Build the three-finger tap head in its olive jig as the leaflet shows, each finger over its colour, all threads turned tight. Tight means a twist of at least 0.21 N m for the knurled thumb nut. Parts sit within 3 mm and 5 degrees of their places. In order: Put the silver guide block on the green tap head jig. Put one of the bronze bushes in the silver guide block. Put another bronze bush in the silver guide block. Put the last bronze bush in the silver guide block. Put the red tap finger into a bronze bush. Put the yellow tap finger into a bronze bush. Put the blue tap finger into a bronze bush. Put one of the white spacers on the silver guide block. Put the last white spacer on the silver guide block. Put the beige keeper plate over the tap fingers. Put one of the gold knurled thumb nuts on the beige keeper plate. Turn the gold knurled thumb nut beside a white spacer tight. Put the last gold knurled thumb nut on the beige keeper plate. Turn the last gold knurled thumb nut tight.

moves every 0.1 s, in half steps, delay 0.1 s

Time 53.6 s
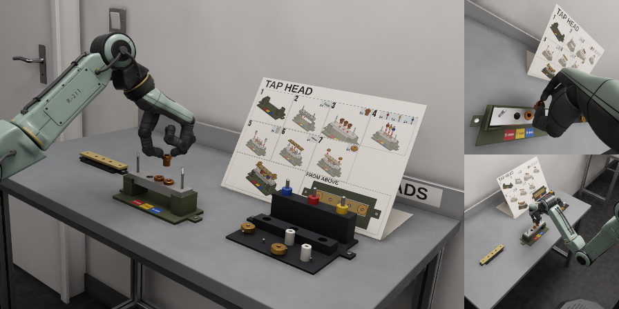C517 R467586513500600500590500544008t523536629i524572631m508554576r487552567e392574442

R466520513501478502500
R480520507501486502500
R490518503500492500500
R497510503
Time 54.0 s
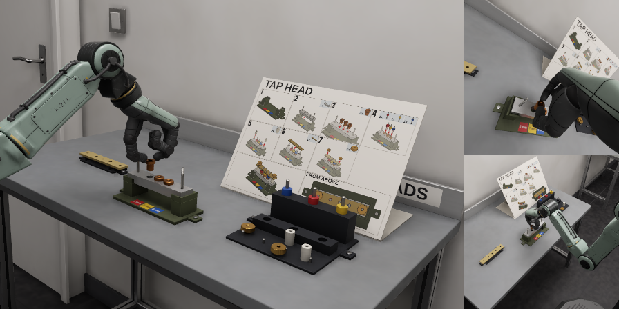C517 R459590516499600500581500559008t523536629i524572631m508554576r487552567e388575439

hold
R500500500501500502500
hold
hold
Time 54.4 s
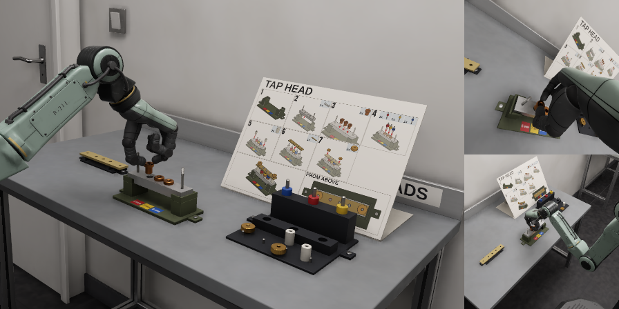C517 R459591516499600500580500560008t523536629i524572631m508554576r487552567e387575438

R502500499
R502504499499500498500
R503508497
R503510497
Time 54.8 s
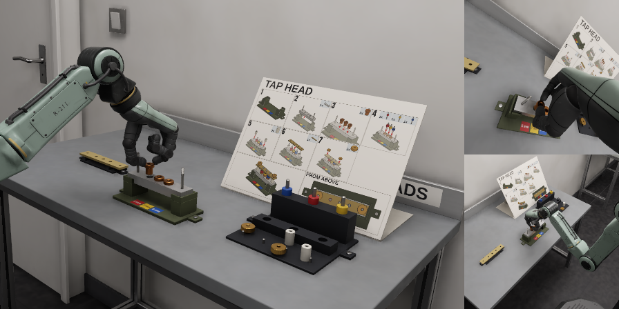C517 R459592516500600500580500560008t523536629i524572631m508554576r487552567e387575438

R502510499
R500510500
R500510500
R500510500
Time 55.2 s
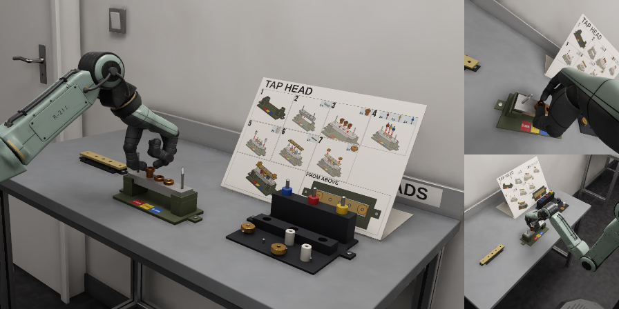C517 R459594516500600500580500560008t523536629i524572631m508554576r487552567e387576437

R500510500
R500510500
R499508498
R499504498
